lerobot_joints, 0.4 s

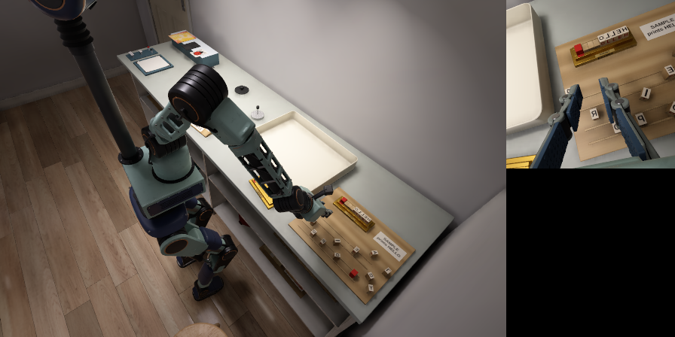R joints 82 36 21 115 68 29 54, 409 -398 925, 68 0 -73, -2 -100 -1, 30. Torso joints 359. Base. Camera -96 -673 1714, 38 54 -75, 83 -55 3
{"j1.pos": 82.2, "j2.pos": 36.1, "j3.pos": 21.2, "j4.pos": 114.9, "j5.pos": 67.9, "j6.pos": 28.7, "j7.pos": 53.7, "grip.pos": 21, "t1.pos": 359.2, "forward.pos": 0.0, "left.pos": 0.0, "turn_left.pos": 0.0}

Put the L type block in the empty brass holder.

{"j1.pos": 82.1, "j2.pos": 37.0, "j3.pos": 26.5, "j4.pos": 115.9, "j5.pos": 106.6, "j6.pos": 13.0, "j7.pos": 34.6, "grip.pos": 21, "t1.pos": 358.3, "forward.pos": 0.0, "left.pos": 0.1, "turn_left.pos": 0.0}
